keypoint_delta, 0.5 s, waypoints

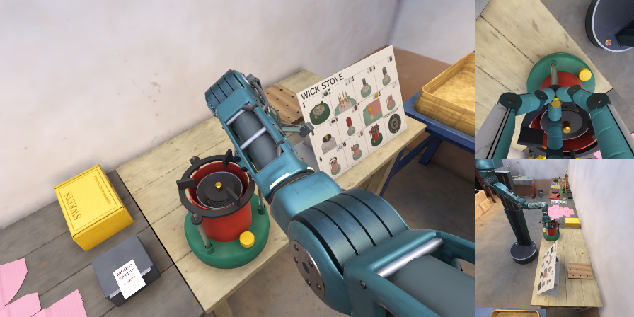R 8 472 413, -2 100 -2, -60 -2 -80, 7, tips 0 -9 151, 10 6 151, -13 7 152. Base. Camera 707, -6 72 69, 100 9 0

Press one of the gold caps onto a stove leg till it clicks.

R502503500502499504497499497t500497500i502501500m498501500
